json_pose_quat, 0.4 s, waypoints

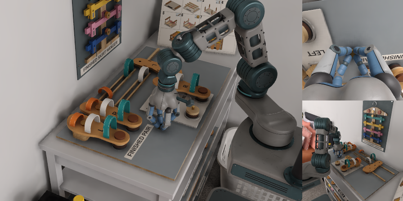R 431 133 33, 1 0 -100, 74 68 1, 13, tips 0 -16 158, 16 0 158, 0 16 157, -17 0 157. Base. Camera 36 1078 876, 34 -73 -59, -88 -47 6
{"arm": {"position": [0.431, 0.133, 0.033], "rotation": [0.005, 0.403, 0.915, 0.002], "gripper": 0.013, "thumb": [0.000, -0.016, 0.158], "index": [0.016, 0.000, 0.158], "middle": [0.000, 0.016, 0.157], "ring": [-0.017, 0.000, 0.157]}, "base": [0.000, 0.000, 0.000]}

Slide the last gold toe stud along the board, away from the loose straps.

{"arm": {"position": [0.409, 0.159, 0.031], "rotation": [0.001, 0.402, 0.916, 0.001], "gripper": 0.014, "thumb": [0.000, -0.016, 0.159], "middle": [0.000, 0.017, 0.157], "ring": [-0.015, 0.000, 0.157]}}
